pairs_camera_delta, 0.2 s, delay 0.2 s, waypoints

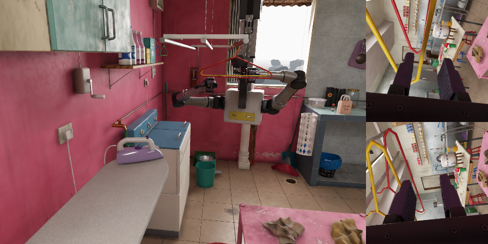R 176 -232 1635, -13 25 -96, -2 97 26, 37. L 426 -280 1538, -13 26 -96, -1 97 26, 37. Base. Camera 683, 1 -97 -26

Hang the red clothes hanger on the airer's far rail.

R: position x=+0 y=+0 z=+0 rotation rx=+0.0 ry=+0.0 rz=-0.1 | L: position x=+34 y=+36 z=+47 rotation rx=-0.1 ry=-0.2 rz=+0.3 | base forward=+0 left=+0 turn_left=+0.0
